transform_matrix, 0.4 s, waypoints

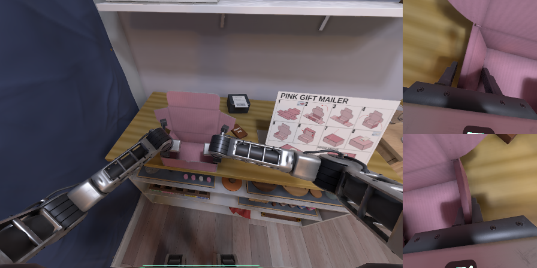R 465 -71 824, 45 -7 -89, -13 -99 1, 9. L 493 143 829, 48 4 -88, -9 -99 -9, 57. Base. Head 0 48. Camera 118 0 1345, 67 0 -74, 0 -100 0
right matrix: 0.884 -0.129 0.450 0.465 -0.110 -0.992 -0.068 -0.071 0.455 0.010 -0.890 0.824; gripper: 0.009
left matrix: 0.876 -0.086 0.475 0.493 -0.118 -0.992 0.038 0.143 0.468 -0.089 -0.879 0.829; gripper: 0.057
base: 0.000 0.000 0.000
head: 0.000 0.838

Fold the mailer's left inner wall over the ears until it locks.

right matrix: 0.880 -0.127 0.457 0.465 -0.106 -0.992 -0.071 -0.071 0.462 0.014 -0.887 0.822; gripper: 0.007
left matrix: 0.875 -0.061 0.481 0.494 -0.120 -0.988 0.093 0.153 0.470 -0.139 -0.872 0.828; gripper: 0.051
head: 0.015 0.832
